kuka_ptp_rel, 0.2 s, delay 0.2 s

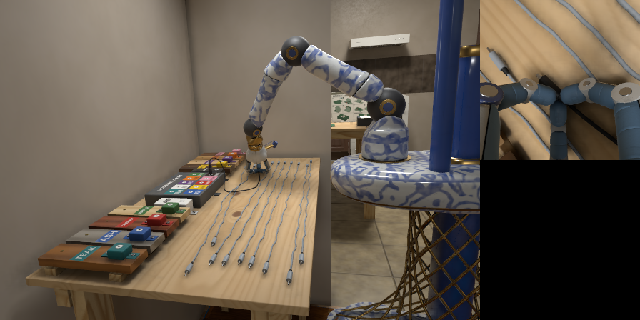R joints 2 50 -13 102 -49 29 -64, 530 -234 5, 5 -54 -84, -13 83 -54, 7, tips 0 -13 131, 10 4 132, -9 3 132. Torso joints 580. Base. Camera 244 1155 395, 25 -94 -23, -97 -24 -6

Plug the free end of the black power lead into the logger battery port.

PTP_REL {A1 0.46, A2 -1.64, A3 0.58, A4 0.32, A5 0.50, A6 1.11, A7 -1.29}
GRIP(0.0)
SET_index({index_x 0.6, index_y 1.2, index_z 0.9})
SET_middle({middle_x -1.0, middle_y 0.0, middle_z 0.0})
